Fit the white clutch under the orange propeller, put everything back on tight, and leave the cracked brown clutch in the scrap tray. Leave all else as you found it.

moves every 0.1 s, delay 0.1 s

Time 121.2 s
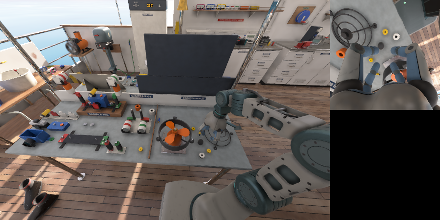C545 R566638339500600501401500489049t500466657i534500657m500534657r466500657e584553271 E509545

R503468474
R502477481
R501484487
R500492493
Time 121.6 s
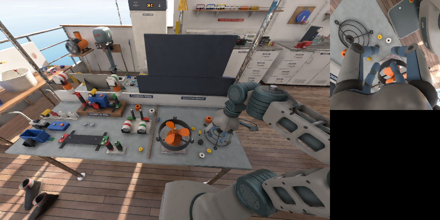C545 R568623327500600501401500489049t500466657i534500657m500534657r466500657e588554257 E509545

hold
hold
hold
R501500500
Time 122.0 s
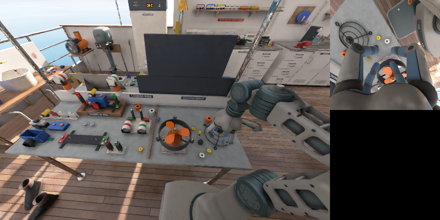C545 R568621325500600500401500489049t500466657i534500657m500534657r466500657e589554256 E509545

B500500498
B500500492
B500500485
B500500479
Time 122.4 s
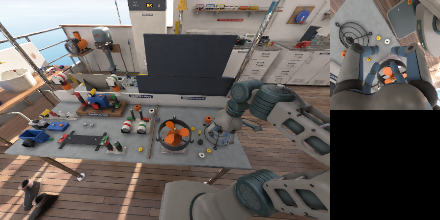C545 R568621325500600500401500489049t500466657i534500657m500534657r466500657e589554256 E509545

B500500473
B500500468
B500500463
B500500458
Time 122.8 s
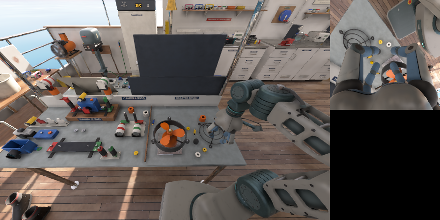C545 R568621325500600500401500489049t500466657i534500657m500534657r466500657e589554256 E509545

B500500452
B500500448
R501500500 B500500444
B500500439
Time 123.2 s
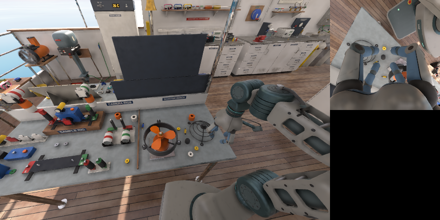C545 R568621325500600500401500489049t500466657i534500657m500534657r466500657e589554256 E509545

B500500435
B500500432
B500500428
B500500425
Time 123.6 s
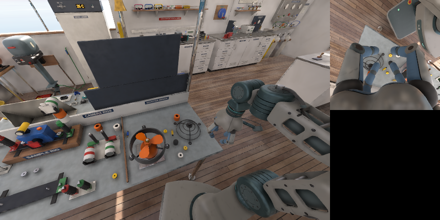C545 R568621325500600500401500489049t500466657i534500657m500534657r466500657e589554256 E509545

B500500422
B500500420
B500500418
B500500417
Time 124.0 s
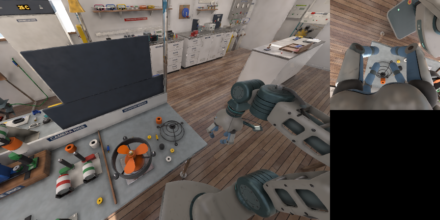C545 R568621325500600500401500489049t500466657i534500657m500534657r466500657e589554256 E509545

B500500415
B500500414
B500500414
B500500415
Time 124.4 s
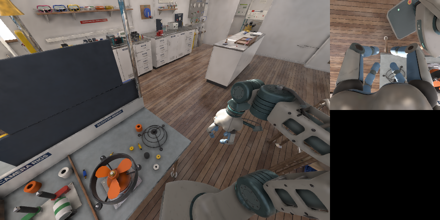C545 R568621325500600500401500489049t500466657i534500657m500534657r466500657e589554256 E509545

B500500416
B500500417
B500500418
B500500419
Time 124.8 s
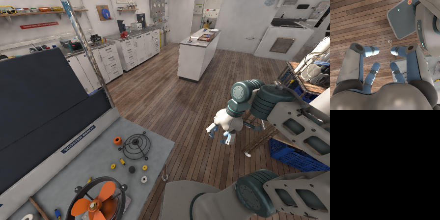C545 R568621325500600500401500489049t500466657i534500657m500534657r466500657e589554256 E509545

B500500421
B500500424
B500500428
B500500432
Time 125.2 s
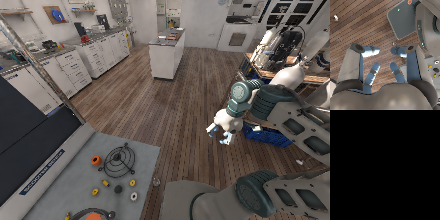C545 R568621325500600500401500489049t500466657i534500657m500534657r466500657e588554256 E509545

B500500435
B500500439
B500500443
B500500448
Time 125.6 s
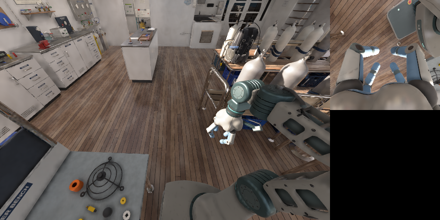C545 R568621325500600500401500489049t500466657i534500657m500534657r466500657e588554256 E509545

B500500453
B500500458
B500500463
B500500468
